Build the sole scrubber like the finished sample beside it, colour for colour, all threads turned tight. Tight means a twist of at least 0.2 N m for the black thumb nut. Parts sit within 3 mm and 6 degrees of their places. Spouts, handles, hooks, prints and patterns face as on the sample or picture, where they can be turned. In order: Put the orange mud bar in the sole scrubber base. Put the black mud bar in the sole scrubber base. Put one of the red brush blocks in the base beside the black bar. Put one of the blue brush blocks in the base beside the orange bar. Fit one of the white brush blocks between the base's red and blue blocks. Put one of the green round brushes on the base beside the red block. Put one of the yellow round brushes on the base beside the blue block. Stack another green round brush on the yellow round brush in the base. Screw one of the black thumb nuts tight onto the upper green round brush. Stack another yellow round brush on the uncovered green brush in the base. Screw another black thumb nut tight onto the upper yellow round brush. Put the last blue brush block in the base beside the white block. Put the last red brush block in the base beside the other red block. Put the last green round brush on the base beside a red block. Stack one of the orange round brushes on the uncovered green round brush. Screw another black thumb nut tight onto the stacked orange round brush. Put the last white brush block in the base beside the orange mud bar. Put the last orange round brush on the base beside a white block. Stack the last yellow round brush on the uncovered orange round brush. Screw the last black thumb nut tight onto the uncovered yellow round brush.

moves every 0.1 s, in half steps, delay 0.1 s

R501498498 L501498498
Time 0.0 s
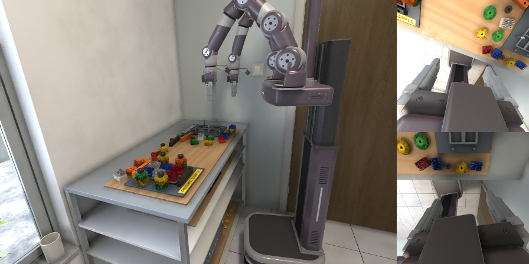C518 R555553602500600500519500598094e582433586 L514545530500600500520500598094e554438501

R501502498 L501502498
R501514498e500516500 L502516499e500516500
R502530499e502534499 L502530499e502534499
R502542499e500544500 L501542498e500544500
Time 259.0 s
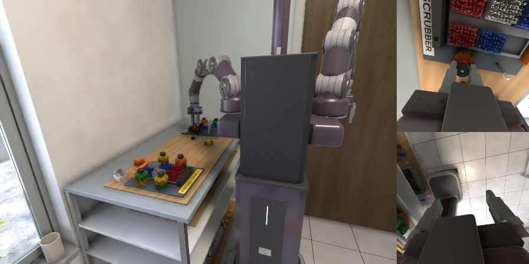C518 R668577503500600500593500463094e648457480 L489603608500600500589501455026e509504556

L498498494499608498500
L499500496499610498500
L499500496500612500500
L499500496500614500500
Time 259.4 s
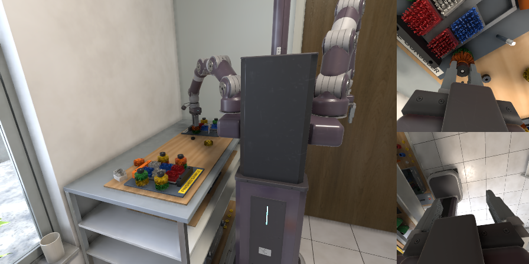C518 R668577503500600500593500463094e648457480 L489603608501600500532500405026e509504556

L499500498500614500500
L501500496500606500500
L501500496500568500500
L503500495500528500500
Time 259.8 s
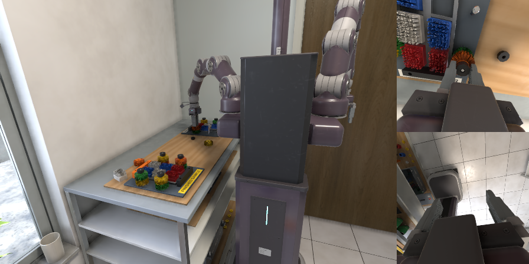C518 R668577503500600500593500463094e648458480 L488603608500600501456501410029e509504556

hold
hold
L501500496499538498500
L501500496499568498500
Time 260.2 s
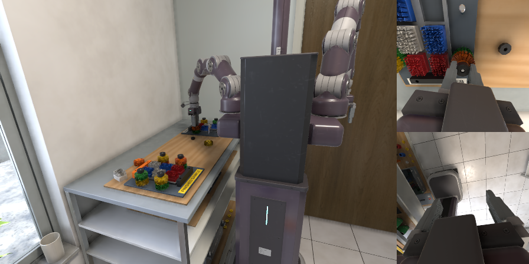C518 R668577503500600500593500463094e648458480 L488603608500600501446500416026e509504556

L501500496500554500500
hold
hold
L501498496500508500508
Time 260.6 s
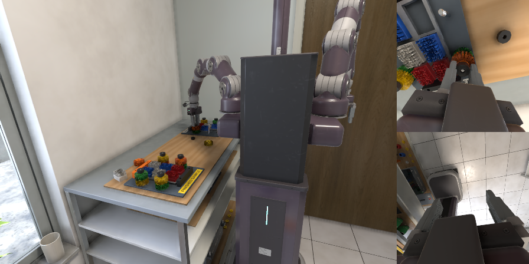C518 R668577503500600500593500463094e648458480 L488603608500600501424501435028e509504556

hold
hold
L501498498
hold
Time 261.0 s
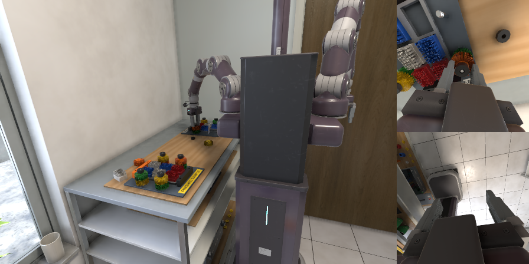C518 R668577503500600500593500463094e648458480 L488603607501600500422501437036e509504556

hold
hold
L498466494500498500500
L492438486500494500500
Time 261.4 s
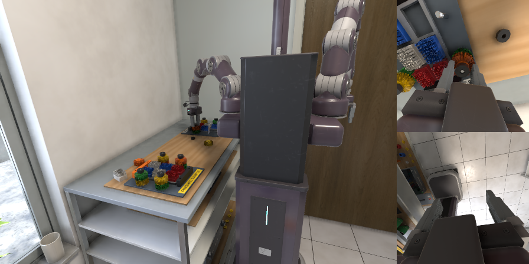C518 R668577503500600500593500463094e648458480 L489603607501600500422501437036e509504556

L478436458500484500500
L464450429500472500500
L454466415498466501500
L450480410498464501519
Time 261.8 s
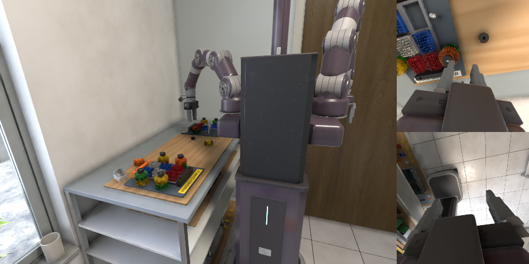C518 R668577503500600500593500463094e648458480 L482591597500600501433501426036e507492549

Re501500502 L448492410498464501500e475476449
L450496410498464501500
L450498410498462501500
L450498410500462500500
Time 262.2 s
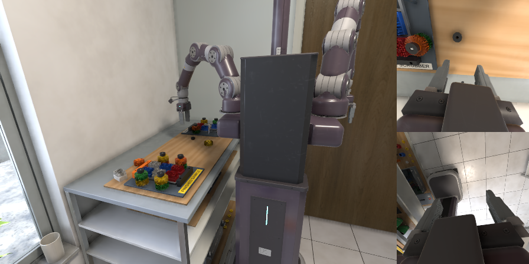C518 R668577503500600500593500463094e648458480 L471589577500600501455501411055e502485537

L450498408500464500500
L448498409498464501500
L448498410498464501500
L450498410498464501500
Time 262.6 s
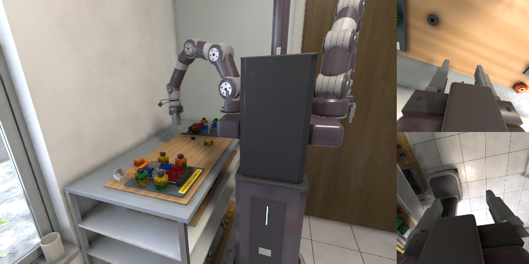C518 R668577503500600500593500463094e648458480 L459589558500600501482501402055e495482527

L450498410498462501500
L450498410498462501500
L450498410498464501500
L448498410498464501500
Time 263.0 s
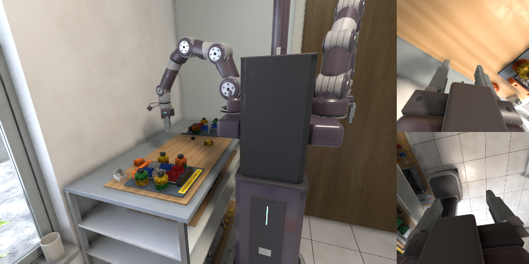C518 R668577503500600500593500463094e648458480 L448589539501600501510501401055e489481516

L448500410498462501500
L450500410498462501500
L450498410498464501500
L448498410498464501500
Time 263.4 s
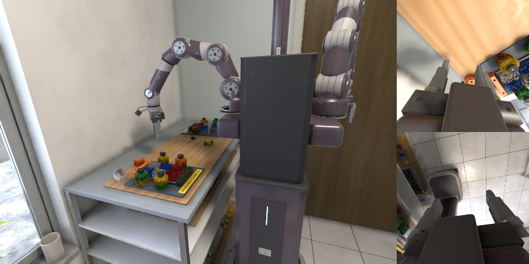C518 R668577503500600500593500463094e648458480 L437589519501600501537501407055e483482506

L448498410498464501500
L448500410499464502500
L448500410497462503500
L450500410496462501500
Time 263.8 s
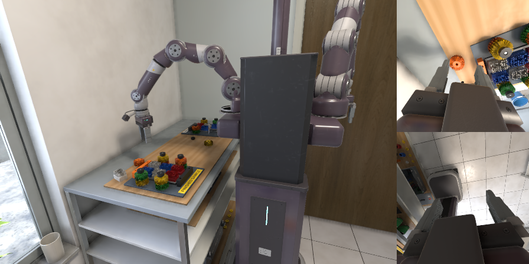C518 R668577502500600500593500463094e648458480 L425589500501600501561500421055e477485495

L448500410498464501500
L448502410498464501500
L449512412499462502500
L451524414499464502500
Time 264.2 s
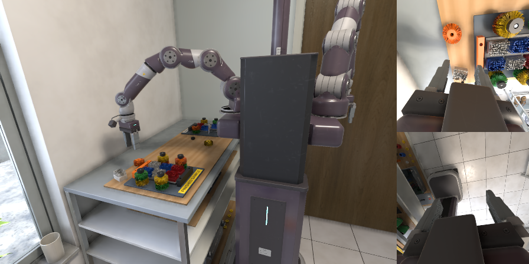C518 R668577502500600500593500463094e648458480 L414590480501600500581499441055e471492485

L456544423498468501500
L464562435498472501500
L479566460499482502500
L491556482499484502500
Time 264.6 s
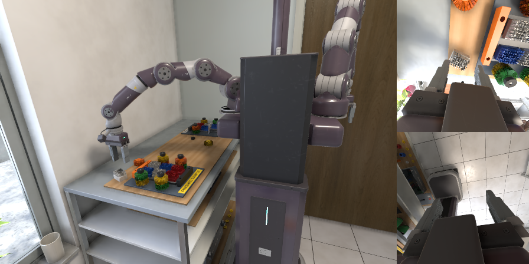C518 R667577502500600500593500463094e648458480 L405601465501600500592499461055e464507476

L498530494499452502500
L501508498499414502500
L502500499499396502500
L502498501498392501500
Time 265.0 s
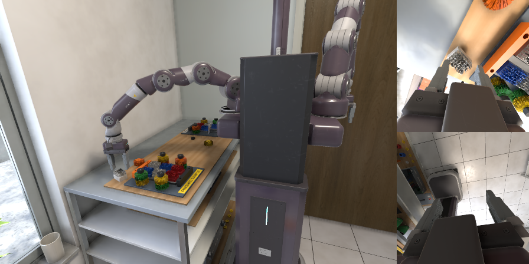C518 R668577502500600500593500463094e648458480 L404607463500600500600500506055e462514474

L501498502500392500500
L500498500500400500500
L502498499500438500500
hold
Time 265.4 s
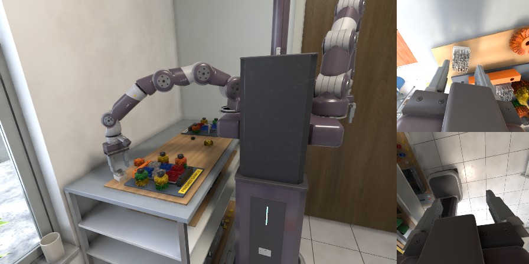C518 R667577502500600500593500463094e648458480 L404607463500600500568500573055e462514474

L504498501500498500500
hold
L500498500
L494506500
L491516498
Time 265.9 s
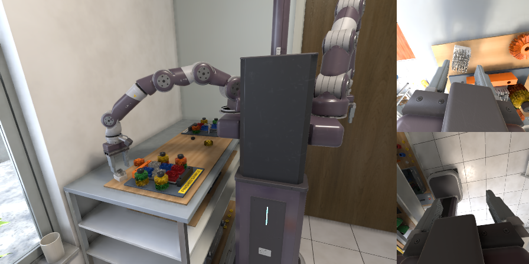C518 R668577502500600500593500463094e648458480 L404607463500600500565500576055e462514474

L493530498
L498536499
L502526499
L502512501
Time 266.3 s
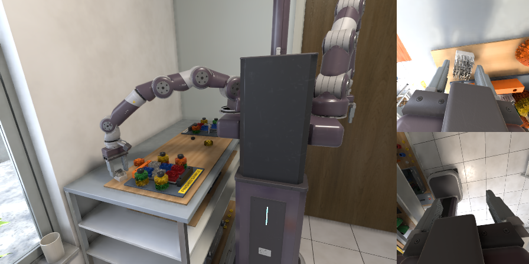C518 R667577502500600500593500463094e648458480 L402613463501600501566499575055e461521474

hold
hold
L502498499
L502498499498500501460
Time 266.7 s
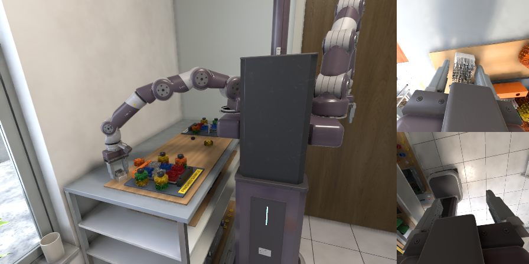C518 R668577502500600500593500463094e648458480 L402615463500600500566500575055e461522474

L502498499498500501460
L502498501500500500460
L502498501500500500490
L502498499500500500490
L502498499500500500490
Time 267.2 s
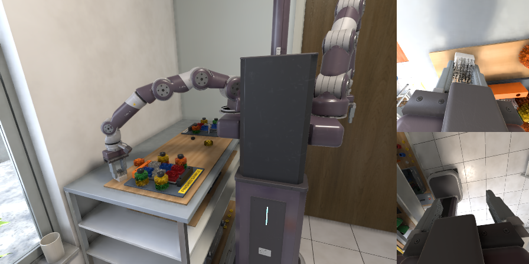C518 R668577502500600500593500463094e648458480 L402615463500600500566500575038e460523474

hold
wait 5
L505498503
hold
hold
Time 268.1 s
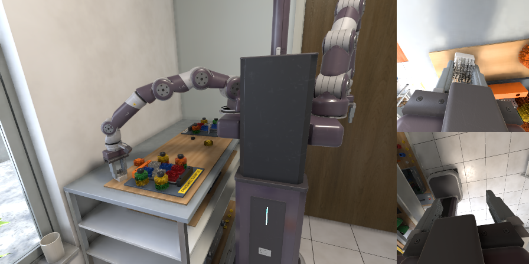C518 R667577502500600500593500463094e648458480 L402615463500600500565500576038e461522474

hold
L502466501
L505432505
L514412515
L524406529500498500500
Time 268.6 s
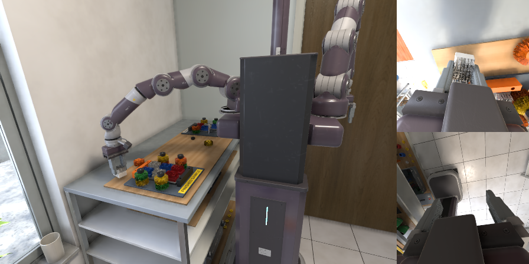C518 R667577502501600500593500463094e648458480 L403608463500600500565500576038e461516474

L540416547500496500500
L553434564501496498500
L560456575501496498500
L564474580501494498500
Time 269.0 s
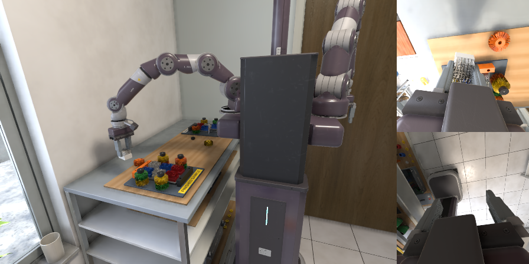C518 R668577502501600500593500463094e648458480 L410591473499600500564501577038e468496480

L567486583501494498500
L569492585500496500500
L569496585500494500500
L568498583501494498500
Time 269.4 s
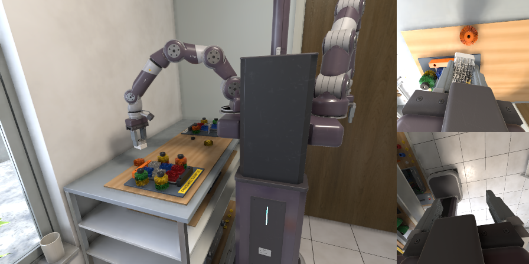C518 R668577502501600500593500463094e648457480 L424588491499600500561501579038e476485490

L568498583501494498500
L568498583502496499500
L568498583502496499500
L567496583502494499500
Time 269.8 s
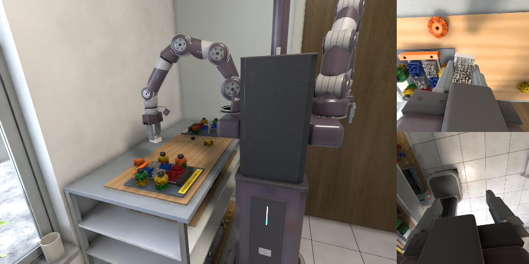C518 R668577502501600500593500463094e648457480 L439588509500600500557501582038e484479500

L567498583502494499500
L567498583502494499500
L567498583501494498500
L568498583501496498500
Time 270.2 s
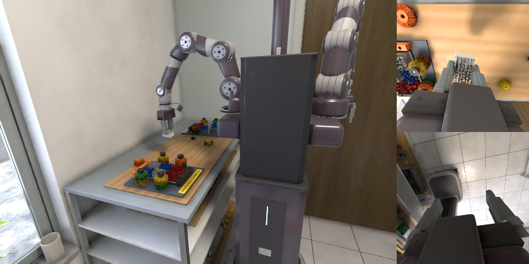C518 R668577503500600500593500463094e648457480 L454588528499600500553501585038e492476510

L566498581502496499500
L567498583502494499500
L567498583502494499500
L567498583502494499500
